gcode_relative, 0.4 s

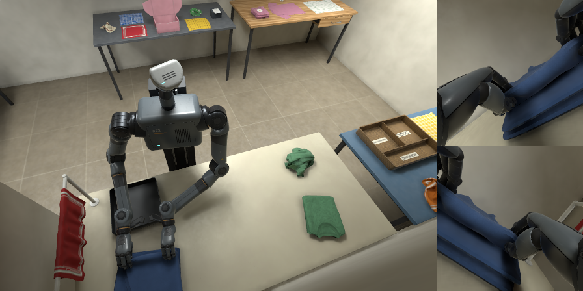R 585 -274 61, 62 1 -79, 79 1 62, 2, tips 18 43 121, 25 63 125, 6 61 125, -13 56 122. L 580 -94 63, 62 -1 -79, -79 1 -62, 3, tips 18 -42 122, 25 -62 126, 6 -60 126, -13 -55 122. Base. Camera 804 76 1252, -57 13 -81, 17 98 4

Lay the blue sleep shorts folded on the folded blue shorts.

T1 G91 G1 X-10.6 Y-0.2 Z-1.0 A0.0 B0.0 C0.0 S0.0
T2 G91 G1 X-5.9 Y-0.9 Z-0.9 A0.0 B0.0 C0.5 S0.0
